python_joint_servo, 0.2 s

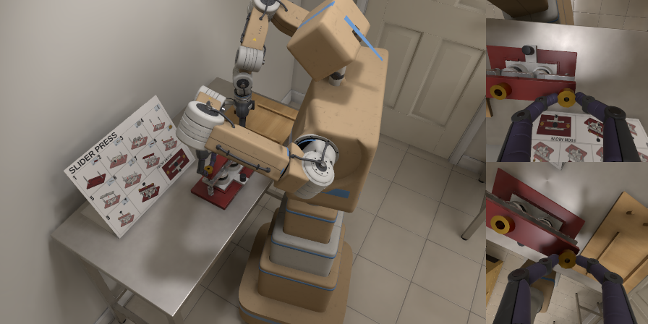R joints 115 4 -111 113 -64 16 -85, 308 -86 154, 0 -1 -100, 22 -98 1, 24, tips 0 -20 145, 0 20 146. L joints 117 10 -120 106 -59 18 86, 364 127 153, 1 -1 -100, 14 99 -1, 23, tips 0 20 146, 0 -20 146. Torso joints 573. Base. Camera 3 922 1200, 19 -62 -76, -96 -29 0
right.servo_j([2.013, 0.068, -1.936, 1.970, -1.108, 0.275, -1.478])
right.gripper.move(0.024)
right.move_thumb(0.000, -0.020, 0.145)
right.move_index(0.000, 0.020, 0.146)
left.servo_j([2.046, 0.174, -2.087, 1.846, -1.027, 0.321, 1.503])
left.gripper.move(0.023)
left.move_thumb(0.000, 0.020, 0.146)
left.move_index(0.000, -0.020, 0.146)
torso.move(0.573)
base.move(0.000, 0.000, 0.000)

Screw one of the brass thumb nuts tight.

right.servo_j([1.971, 0.083, -1.889, 1.959, -1.169, 0.261, -0.983])
right.gripper.move(0.009)
right.move_thumb(0.000, -0.005, 0.139)
right.move_index(0.000, 0.000, 0.138)
left.servo_j([2.092, 0.149, -2.162, 1.851, -0.940, 0.353, 1.000])
left.gripper.move(0.008)
left.move_thumb(0.000, 0.005, 0.140)
left.move_index(0.000, 0.003, 0.136)
